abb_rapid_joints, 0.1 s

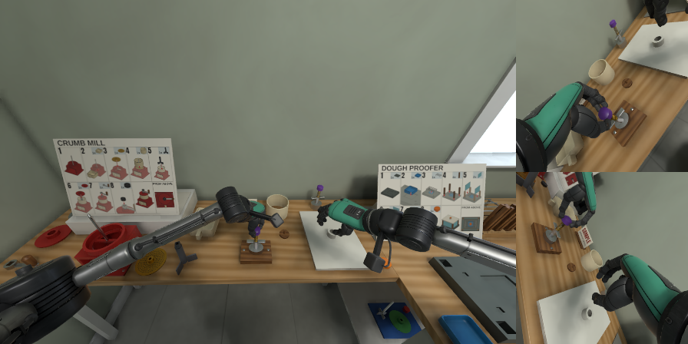R joints 27 81 -42 127 48 -29 11, 463 -225 173, 38 -1 -93, 69 67 28, 29, tips 15 25 124, 24 69 125, 7 69 126, -9 40 66, -21 39 59. L joints 54 29 -65 106 33 -74 44, 485 0 135, 0 1 -100, -92 40 1, 22, tips 15 -29 124, 24 -66 126, 6 -65 125, -10 -41 59, -21 -41 53. Torso joints 319. Base. Camera 115 -1 596, 84 -1 -54, -1 -100 0
T_ROB_R: MoveAbsJ [27.0,80.6,-42.1,126.6,48.0,-29.0,11.5], vmax, fine, tool0;
T_ROB_R: g_MoveTo 28.8;
T_ROB_R: Set_thumb [15.1,25.0,124.4];
T_ROB_R: Set_index [24.1,68.8,125.3];
T_ROB_R: Set_middle [6.5,68.9,125.6];
T_ROB_R: Set_ring [-9.5,40.1,66.0];
T_ROB_R: Set_little [-21.4,39.1,59.4];
T_ROB_L: MoveAbsJ [53.9,29.2,-65.1,106.1,33.1,-74.3,43.6], vmax, fine, tool0;
T_ROB_L: g_MoveTo 21.6;
T_ROB_L: Set_thumb [15.1,-29.0,124.1];
T_ROB_L: Set_index [23.6,-65.9,125.5];
T_ROB_L: Set_middle [5.9,-65.2,124.9];
T_ROB_L: Set_ring [-9.6,-40.8,58.6];
T_ROB_L: Set_little [-21.4,-40.6,52.9];
Set_torso [319.0];
Set_base [0.0,0.0,0.0];

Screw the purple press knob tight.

T_ROB_R: MoveAbsJ [27.0,80.5,-42.1,126.5,48.1,-29.1,11.3], vmax, fine, tool0;
T_ROB_R: g_MoveTo 28.9;
T_ROB_R: Set_thumb [15.3,24.3,124.4];
T_ROB_R: Set_index [24.1,68.2,125.4];
T_ROB_R: Set_middle [6.5,69.6,125.7];
T_ROB_R: Set_ring [-9.6,40.1,65.5];
T_ROB_R: Set_little [-21.6,39.7,59.2];
T_ROB_L: MoveAbsJ [56.6,33.1,-65.1,101.4,54.6,-61.7,10.8], vmax, fine, tool0;
T_ROB_L: g_MoveTo 6.9;
T_ROB_L: Set_thumb [15.2,-36.7,122.4];
T_ROB_L: Set_index [22.8,-61.1,124.6];
T_ROB_L: Set_middle [6.0,-62.5,124.0];
T_ROB_L: Set_ring [-10.4,-41.0,57.3];
T_ROB_L: Set_little [-21.4,-41.6,50.9];
